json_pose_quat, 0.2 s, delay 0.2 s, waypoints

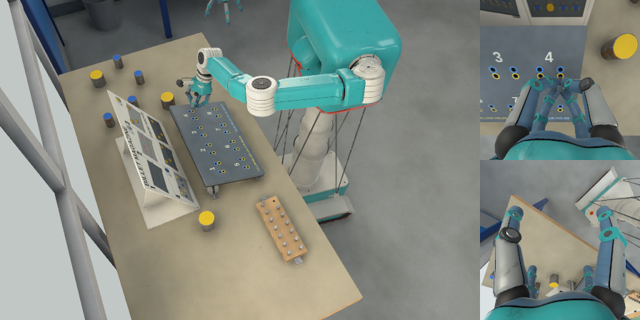R 322 -399 215, 0 0 -100, 0 100 0, 126, tips 0 -73 123, 72 0 123, 0 72 123, -72 0 123. L 528 -16 129, 34 6 -94, 77 -58 24, 6, tips 0 11 122, 10 0 122, 0 -9 122, -9 0 122. Base. Camera 626 998 1303, -14 -52 -84, -97 26 0
{"right": {"position": [0.322, -0.399, 0.215], "rotation": [0.001, 0.000, -1.000, 0.000], "gripper": 0.126, "thumb": [0.000, -0.073, 0.123], "index": [0.072, 0.000, 0.123], "middle": [0.000, 0.072, 0.123], "ring": [-0.072, 0.000, 0.123]}, "left": {"position": [0.528, -0.016, 0.129], "rotation": [0.052, 0.874, 0.453, 0.168], "gripper": 0.006, "thumb": [0.000, 0.011, 0.122], "index": [0.010, 0.000, 0.122], "middle": [0.000, -0.009, 0.122], "ring": [-0.009, 0.000, 0.122]}, "base": [0.000, 0.000, 0.000]}

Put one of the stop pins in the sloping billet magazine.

{"right": {"position": [0.322, -0.398, 0.215]}, "left": {"position": [0.530, -0.017, 0.122], "rotation": [0.055, 0.872, 0.458, 0.165], "gripper": 0.000, "thumb": [0.000, -0.005, 0.113], "index": [-0.013, 0.002, 0.106], "middle": [0.001, 0.011, 0.109], "ring": [0.012, 0.002, 0.108]}}
